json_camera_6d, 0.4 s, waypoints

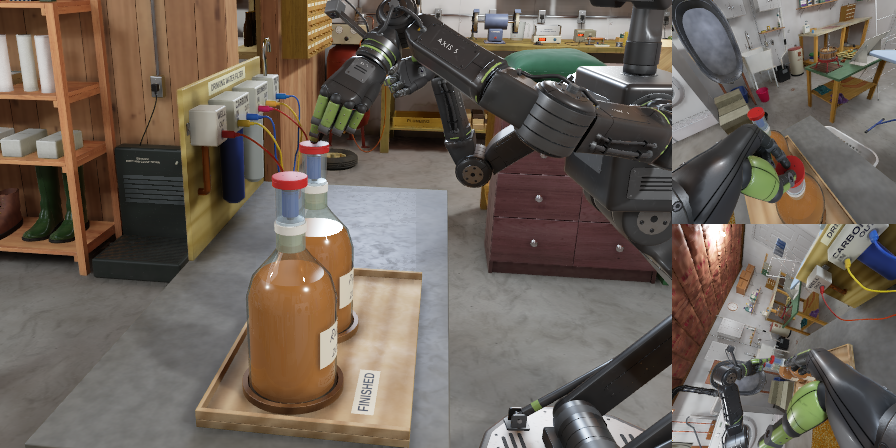R 168 -328 1426, 14 18 -97, -93 36 -7, 96, tips 15 -12 123, 21 106 124, 4 106 125, -13 107 122, -28 104 102. L -28 -139 1088, -40 80 44, 35 -31 88, 0, tips 18 -37 123, 17 -56 123, 6 -44 73, -10 -40 65, -21 -39 59. Camera 585, 1 -94 -34
{"right": {"position": [0.168, -0.328, 1.426], "rotation": [-0.334, -0.917, -0.219, -0.932, 0.357, -0.071], "gripper": 0.096, "thumb": [0.015, -0.012, 0.123], "index": [0.021, 0.106, 0.124], "middle": [0.004, 0.106, 0.125], "ring": [-0.013, 0.107, 0.122], "little": [-0.028, 0.104, 0.102]}, "left": {"position": [-0.028, -0.139, 1.088], "rotation": [-0.846, -0.511, 0.154, 0.348, -0.310, 0.885], "gripper": 0.000, "thumb": [0.018, -0.037, 0.123], "index": [0.017, -0.056, 0.123], "middle": [0.006, -0.044, 0.073], "ring": [-0.010, -0.040, 0.065], "little": [-0.021, -0.039, 0.059]}}

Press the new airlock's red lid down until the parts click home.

{"right": {"position": [0.168, -0.327, 1.425], "rotation": [-0.336, -0.916, -0.221, -0.931, 0.359, -0.070], "gripper": 0.096, "thumb": [0.015, -0.012, 0.123], "index": [0.021, 0.106, 0.124], "middle": [0.004, 0.106, 0.125], "ring": [-0.013, 0.107, 0.122], "little": [-0.028, 0.104, 0.102]}, "left": {"position": [-0.029, -0.118, 1.095], "rotation": [-0.854, -0.494, 0.159, 0.346, -0.313, 0.885], "gripper": 0.016, "thumb": [0.010, -0.024, 0.125], "index": [0.014, -0.069, 0.127], "middle": [0.006, -0.043, 0.073], "ring": [-0.010, -0.040, 0.066], "little": [-0.021, -0.039, 0.060]}}
